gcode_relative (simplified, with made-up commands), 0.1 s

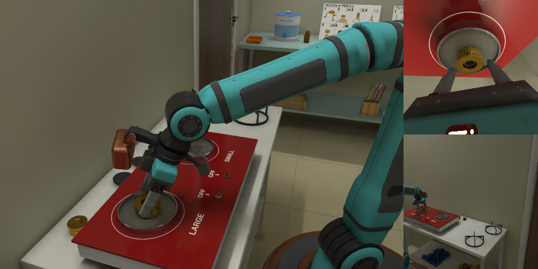R 598 179 115, 42 13 -90, -29 96 0, 74. Camera 381 733 593, 14 -87 -47, -99 -16 0

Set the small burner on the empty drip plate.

G91 G1 X11.6 Y-0.3 Z2.0
